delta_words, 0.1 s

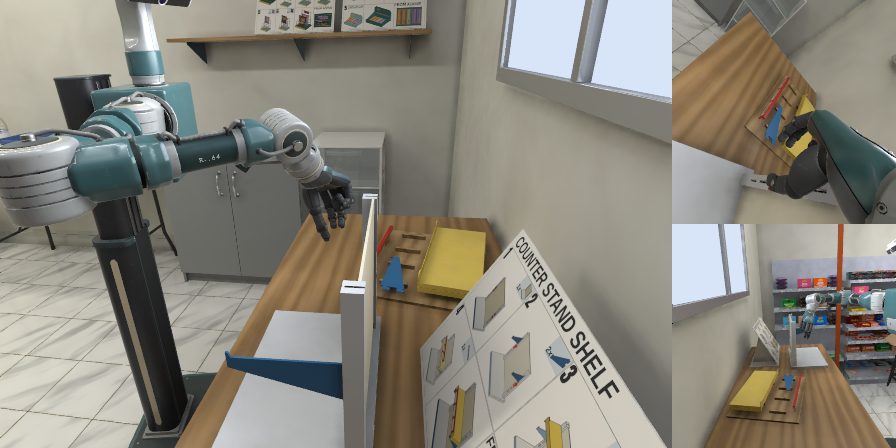R -18 317 718, 24 96 -12, 33 3 94, 47, tips 15 15 125, 24 78 125, 6 78 125, -10 40 66, -21 39 59. Base. Camera 541, -1 40 92, 100 3 0

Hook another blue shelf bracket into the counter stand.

R right 32 up 2 away 33 tipnear 1 cw 4 close 1t500500500i500499500m500500500l500500500 B500500500
